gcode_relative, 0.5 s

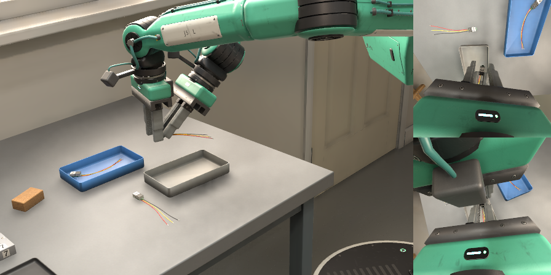R 696 194 118, 66 23 -72, 32 -95 0, 11. L 722 205 121, 0 -1 -100, 32 -95 1, 30. Camera 739 1360 631, -10 -90 -42, -99 13 -5

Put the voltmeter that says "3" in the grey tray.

T1 G91 G1 X-0.1 Y0.2 Z0.5 A0.0 B0.0 C0.0 S8.2
T2 G91 G1 X13.1 Y3.8 Z3.0 A-0.2 B0.1 C0.6 S38.1
